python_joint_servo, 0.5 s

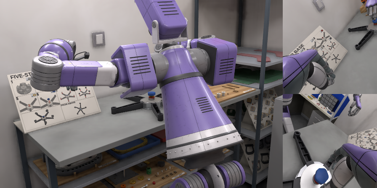R joints 125 38 -104 73 -45 73 98, 544 -135 119, 0 1 -100, -30 96 1, 57, tips 15 6 125, 22 90 127, 5 67 118, -10 40 66. L joints 92 107 -48 133 95 -61 19, 380 338 222, 0 0 -100, -97 24 0, 0, tips 14 -41 123, 22 -50 125, 4 -50 125, -13 -51 122. Torso joints 389. Base. Camera -950 630 582, 87 -41 -29, -44 -90 -4
right.servo_j([2.189, 0.672, -1.815, 1.274, -0.786, 1.279, 1.704])
right.gripper.move(0.057)
right.move_thumb(0.015, 0.006, 0.125)
right.move_index(0.022, 0.090, 0.127)
right.move_middle(0.005, 0.067, 0.118)
right.move_ring(-0.010, 0.040, 0.066)
left.servo_j([1.611, 1.859, -0.843, 2.329, 1.652, -1.060, 0.334])
left.gripper.move(0.000)
left.move_thumb(0.014, -0.041, 0.123)
left.move_index(0.022, -0.050, 0.125)
left.move_middle(0.004, -0.050, 0.125)
left.move_ring(-0.013, -0.051, 0.122)
torso.move(0.389)
base.move(0.000, 0.000, 0.000)

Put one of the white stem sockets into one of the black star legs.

right.gripper.move(0.071)
right.move_thumb(0.015, -0.012, 0.123)
right.move_index(0.016, 0.106, 0.124)
right.move_middle(0.006, 0.044, 0.074)
left.move_thumb(0.015, -0.044, 0.123)
left.move_index(0.021, -0.048, 0.125)
left.move_middle(0.004, -0.049, 0.124)
